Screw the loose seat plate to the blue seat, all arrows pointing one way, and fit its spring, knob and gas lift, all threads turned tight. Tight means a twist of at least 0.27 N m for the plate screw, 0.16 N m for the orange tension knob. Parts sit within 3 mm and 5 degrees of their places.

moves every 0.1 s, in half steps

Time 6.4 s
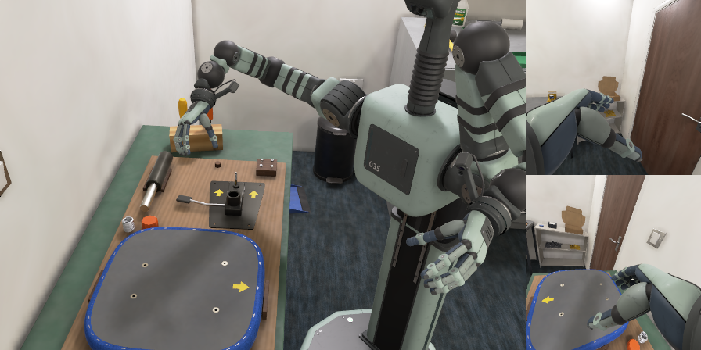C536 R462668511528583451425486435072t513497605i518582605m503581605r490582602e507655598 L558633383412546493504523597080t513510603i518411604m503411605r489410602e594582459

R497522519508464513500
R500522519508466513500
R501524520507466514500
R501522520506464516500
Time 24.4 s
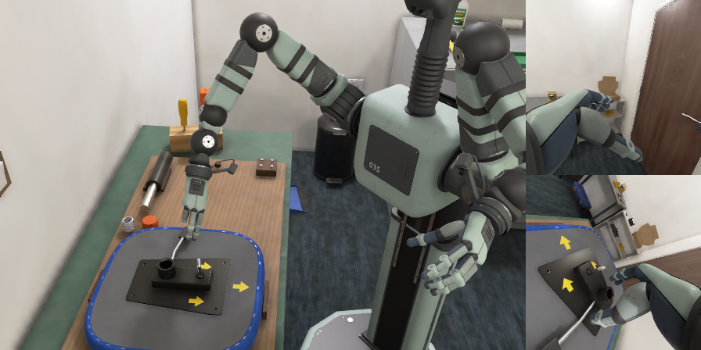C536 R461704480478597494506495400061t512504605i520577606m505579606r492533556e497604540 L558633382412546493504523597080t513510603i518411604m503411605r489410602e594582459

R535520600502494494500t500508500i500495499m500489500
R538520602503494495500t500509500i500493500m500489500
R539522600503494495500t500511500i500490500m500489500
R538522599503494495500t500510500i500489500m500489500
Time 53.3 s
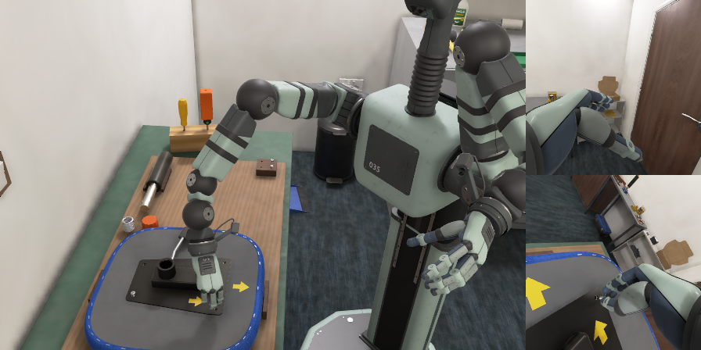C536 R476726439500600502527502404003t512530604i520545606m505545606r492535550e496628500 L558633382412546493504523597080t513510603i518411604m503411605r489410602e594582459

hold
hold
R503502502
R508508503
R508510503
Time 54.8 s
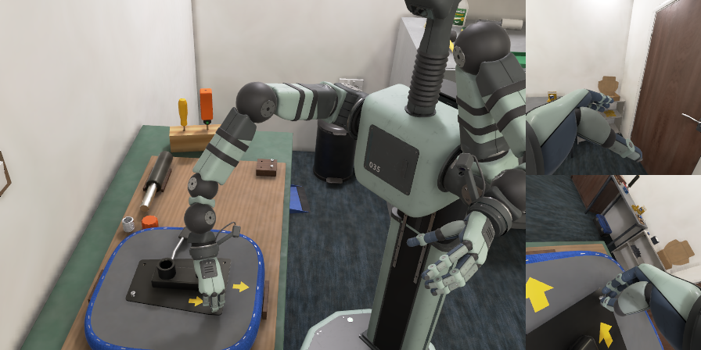C536 R476729439500600502527502404003t512530604i520545606m505545606r492535550e496630499 L558633382412546493504523597080t513510603i518411604m503411605r489410602e594582459

R502504501
R501504503
R501504503
R501504503
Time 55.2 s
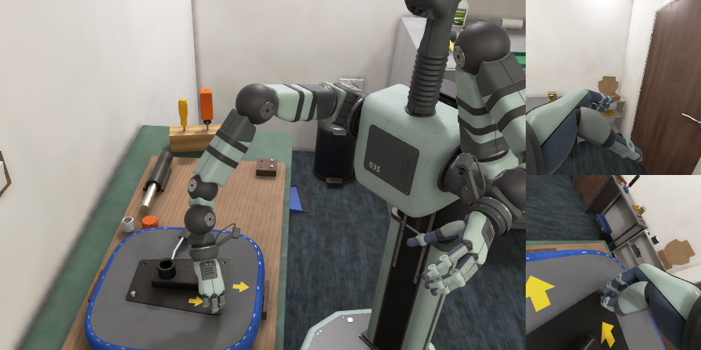C536 R476730439500600502527502404003t512530604i520545606m505545606r492535550e496630499 L558633382412546493504523597080t513510603i518411604m503411605r489410602e594582459

R502504501
R502504501
R502502501
R502500501
R502498501
Rt501507499i499496499r500500499
hold
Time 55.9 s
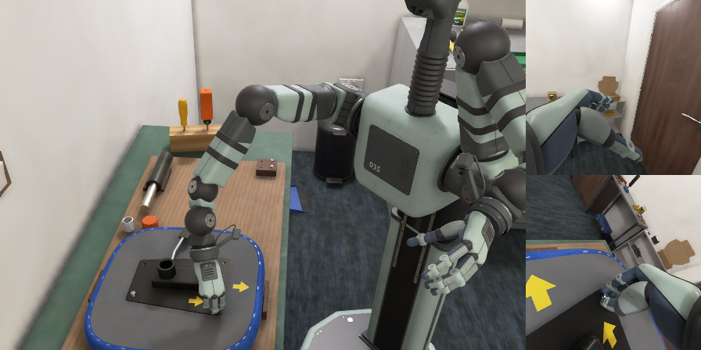C536 R476731439500600502527502404003t512529605i520545606m505544605r492535550e496631499 L558633382412546493504523597080t513510603i518411604m503411605r489410602e594582459

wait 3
Rt500504499i500498499m500499499
Rt500501500i500499500m500499500
Rt500499500i500501500m500501500
hold
Rt500499500i499501500m500501500
Rt500499500i500502500m500502500
Rt500495500i500505500m500505500
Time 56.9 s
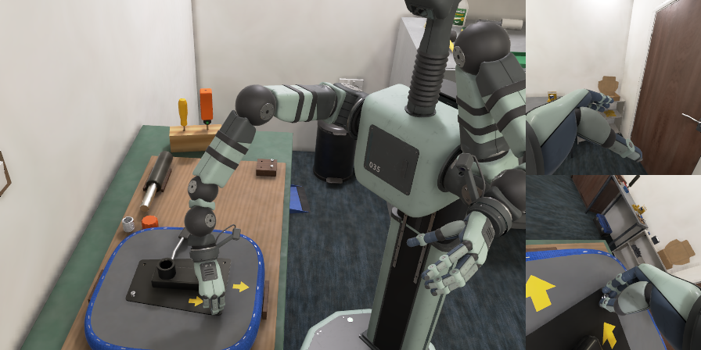C536 R476731439500600502527502404006t512527605i520547606m505546605r492535549e496631499 L558633382412546493504523597080t513510603i518411604m503411605r489410602e594582459

Rt501493499i500511499m500509500r500499503
Rm500509500r500499504
Rt500498500i500506500r500499505
hold
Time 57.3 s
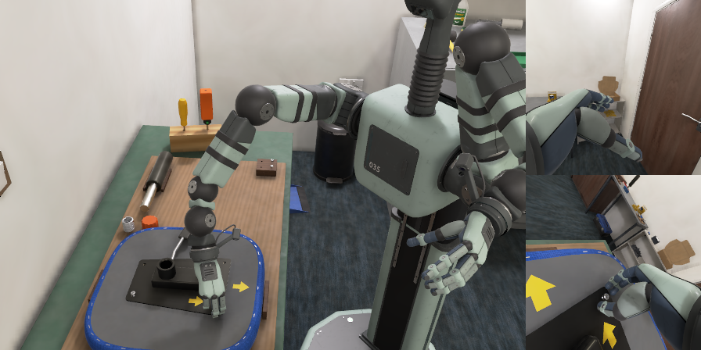C536 R476731439500600502527502404022t513521605i520557605m505556605r492534553e496631499 L558633382412546493504523597080t513510603i518411604m503411605r489410602e594582459

Rt500501500
R502488501r500500501
R502466504
R507456522
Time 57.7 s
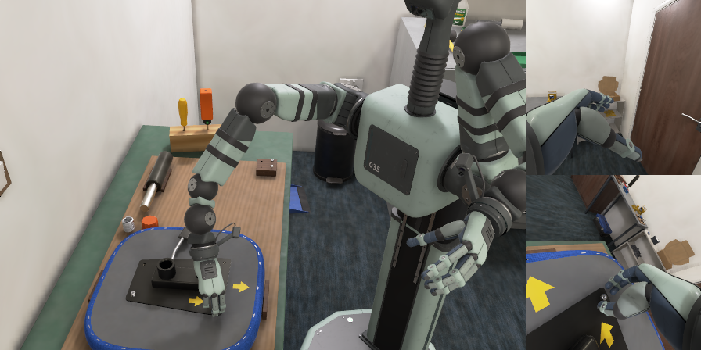C536 R476728439500600502528501404022t512522605i520557606m505557605r492534555e496629499 L558633382412546493504523597080t513510603i518411604m503411605r489410602e594582459

R515468558
R522484591
R523494606
R525500612
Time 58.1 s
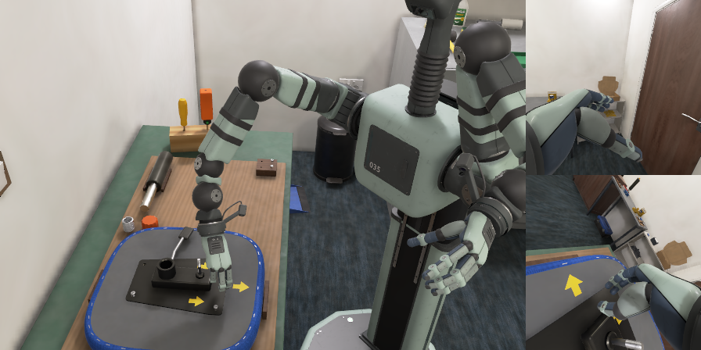C536 R479724452500600502527502404022t512522605i520557606m505557605r492534555e497618506 L558633382412546493504523597080t513510603i518411604m503411605r489410602e594581459

R525504612
R526504613
R526504613
R526504613
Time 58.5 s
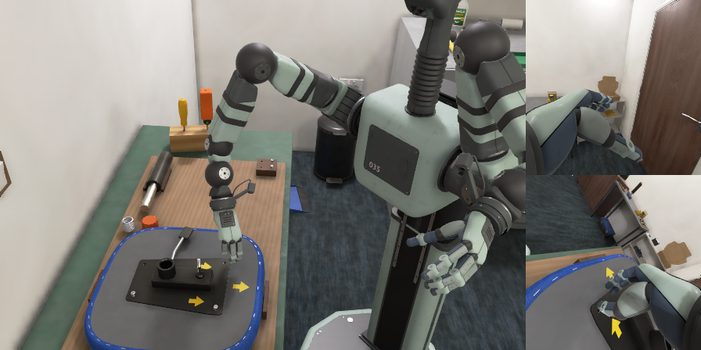C536 R485724478500600501527501404022t512522605i520557606m505557605r492534555e495613516 L558633382412546493504523597080t513510603i518411604m503411605r489410602e594582459

R526504613
R526502613
R526502613
R527504611
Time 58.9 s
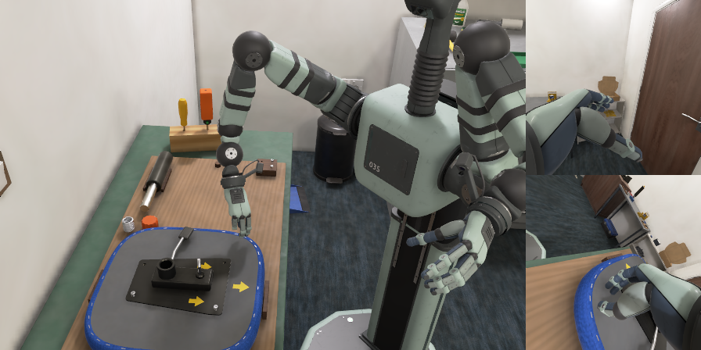C536 R489724502500600501527501404022t512522605i520557606m505557605r492534555e493611529 L558633382412546493504523597080t513510603i518411604m503411605r489410602e594582459

R527504611
R526502613
R526502613
R527504611
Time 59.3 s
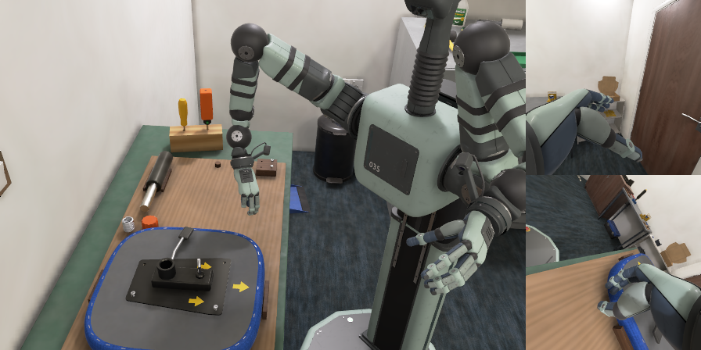C536 R494725525500600501527501404022t512522605i520557606m505557605r492534555e491611543 L558633382412546493504523597080t513510603i518411604m503411605r489410602e594582459

R527504611
R529502612
R529502612
R527502611
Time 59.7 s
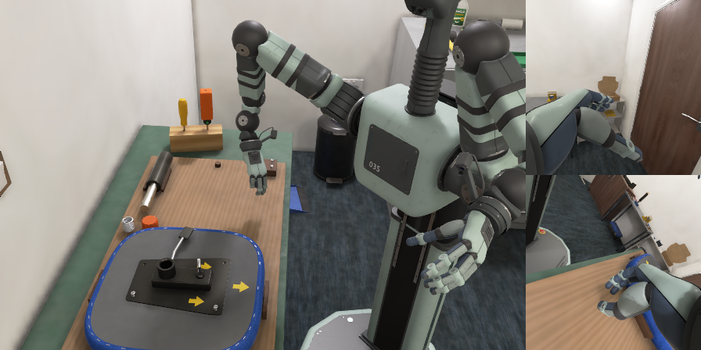C536 R499725546500600500527501404022t512522605i520557606m505557605r492534555e491614556 L558633382412546493504523597080t513510603i518411604m503411605r489410602e594582459

R527502611
R527502611
R528502610
R528502610
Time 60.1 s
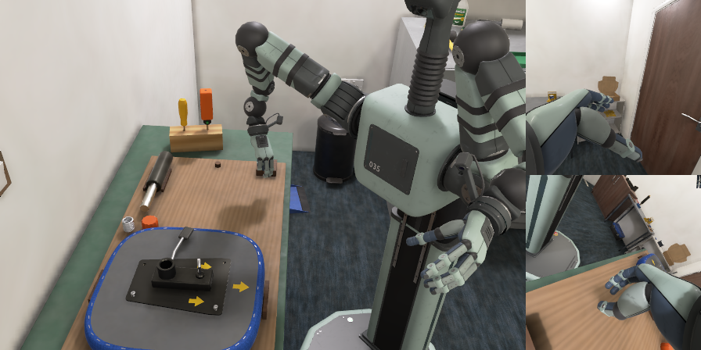C536 R504726572499600500527500404022t512522605i520557606m505557605r492534555e493620569 L558633383412546493504523597080t513510603i518411604m503411605r489410602e594582459

R528502610
R527506601501498498500
R521514581
R515524553
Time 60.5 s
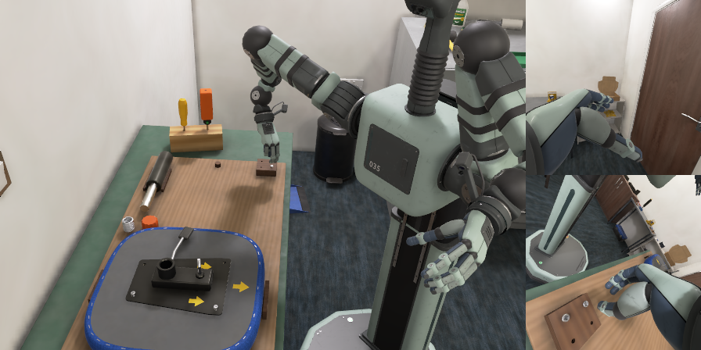C536 R508728593500600500527500404022t512522605i520557606m505557605r492534555e497627582 L558633383412546493504523597080t513510603i518411604m503411605r489410602e594582458

R508530524
R503526507
hold
hold
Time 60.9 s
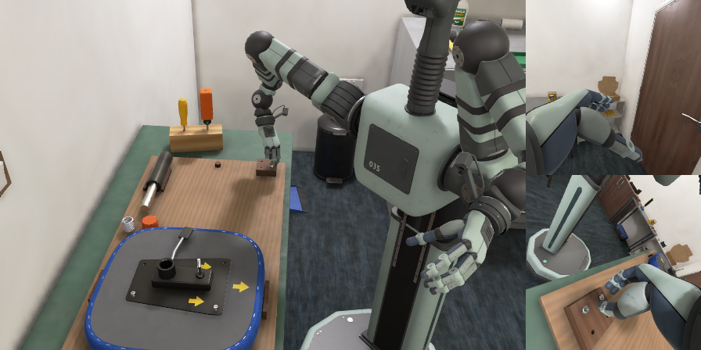C536 R509733596500600500527500404022t512522605i520557606m505557605r492534555e498631586 L558633383412547493504523597080t513510603i518411604m503411605r489410602e594582458

hold
hold
hold
R503500499
R504500498
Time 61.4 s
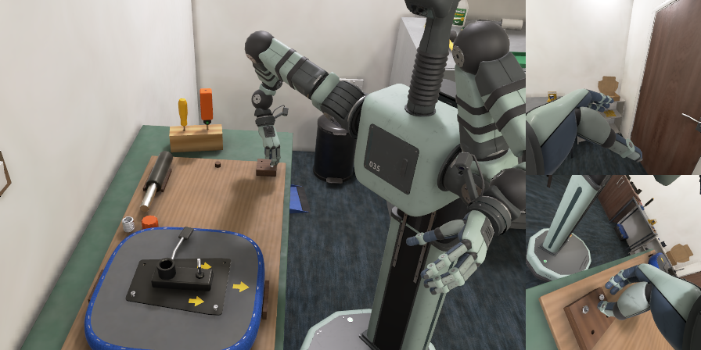C536 R509733596500600501527501404022t512522605i520557606m505557605r492534555e498631586 L558633383412546493504523597080t513510603i518411604m503411605r489410602e594582458

hold
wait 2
R501500498
R502504497
R502508497502500501500
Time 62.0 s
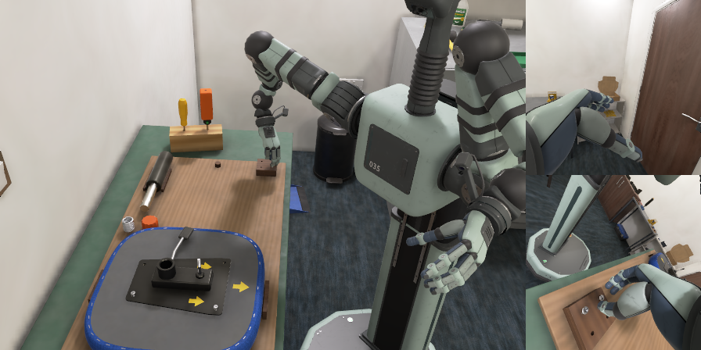C536 R509733596500600501527501404022t512522605i520557606m505557605r492534555e498631586 L558633383412546493504523597080t513510603i518411604m503411605r489410602e594582458

R501510496
R501510496
R502510497
R501508498
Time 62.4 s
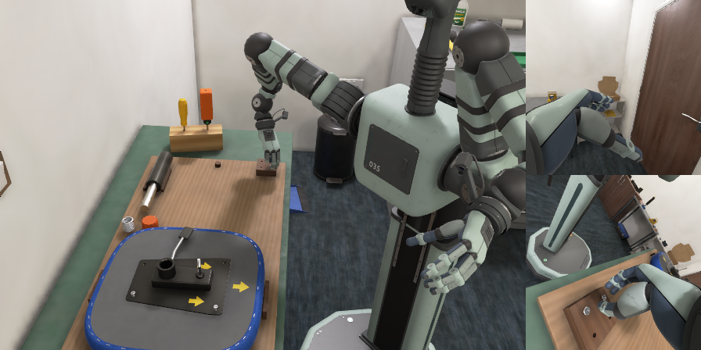C536 R509736595500600501527501404022t512522605i520557606m505557605r492534555e498632586 L558633382412547493504523597080t513510603i518411604m503411605r489410602e594582458

R501508498
R503506499
R503506499
R503506499
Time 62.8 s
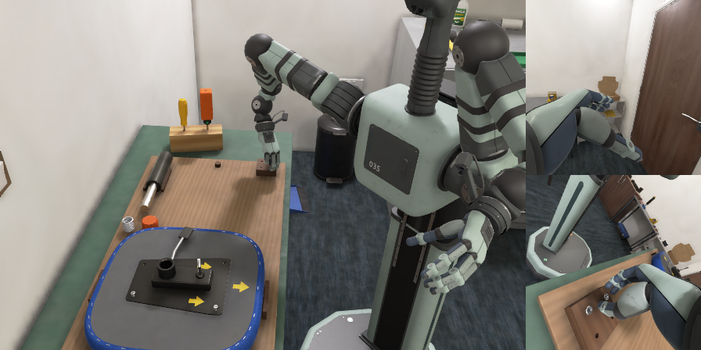C536 R509737595499600501527501404022t512522605i520557606m505557605r492534555e498634586 L558633383412547493504523597080t513510603i518411604m503411605r489410602e594582458

R503506499
R502498501
hold
hold
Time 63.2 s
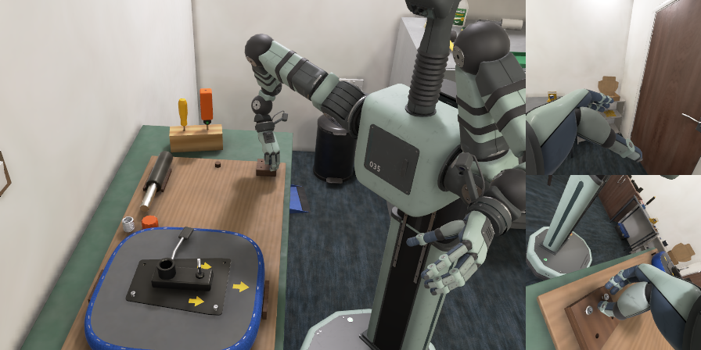C536 R509737595500600501527501404022t512522605i520557606m505557605r492534555e498634586 L558633382412546493504523597080t513510603i518411604m503411605r489410602e594582459

hold
hold
hold
Rt500504500i500496500m500497500
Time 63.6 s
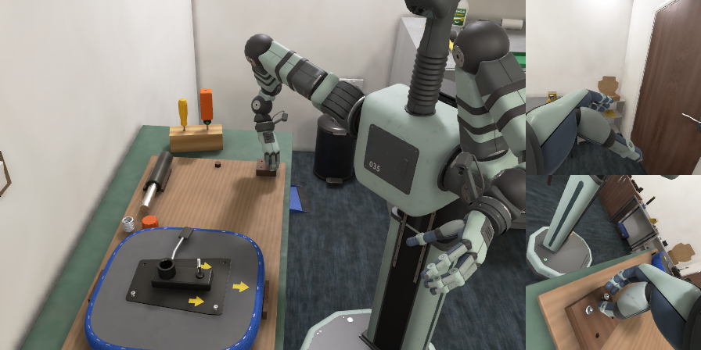C536 R509737595499600501527501404022t512522605i520557606m505557605r492534555e498634586 L558633382412547493504523597080t513510603i518411604m503411605r489410602e594582458

Rt500505500i500494500m500495500
Rt500505500i500493500m500495500
Rt500505500i500493500m500495500
Rt500505500i500493500m500495500
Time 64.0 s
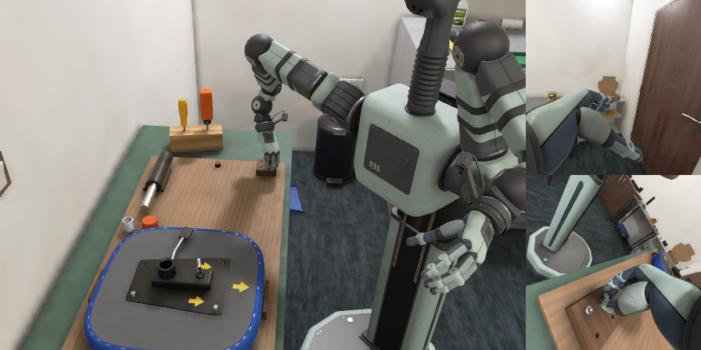C536 R509737595500600501527501404012t513527605i520551606m505552605r492534555e498634586 L558633383412546493504523597080t513510603i518411604m503411605r489410602e594582458

Rt500505500i500493500m500495500
Rt500502500i500493499m500494500
R503500499t500500499i499498499m500494500
Rt500505499i499496499m500499499
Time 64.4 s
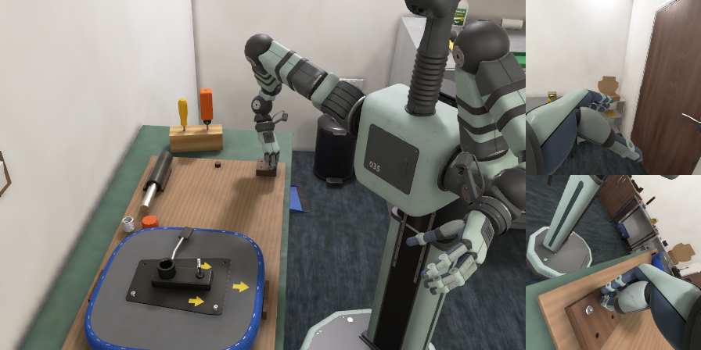C536 R509737595499600501527501404004t512528605i521544606m505545606r492534555e498634586 L558633383412546493504523597080t513510603i518411604m503411605r489410602e594582458

Rt501510497i499495498m500499498r500500498
R503496499t501509498i499495499m500500499
R503492499t501507498i499496499r500500497
R503492499m500498499
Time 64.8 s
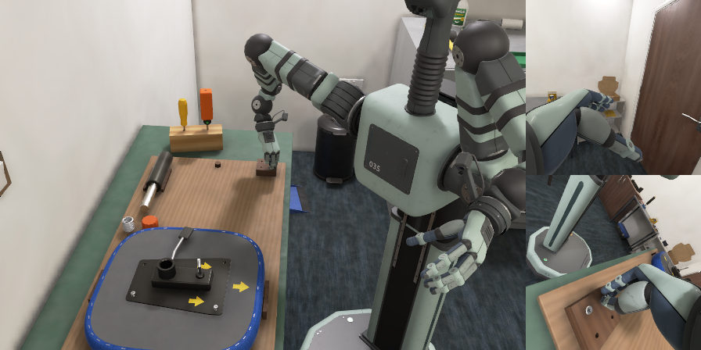C536 R509737595500600501527501404002t512531605i521544606m505547606r492534553e498633586 L558633383412547493504523597080t513510603i518411604m503411605r489410602e594582458

Rr500501498
hold
hold
R503494499
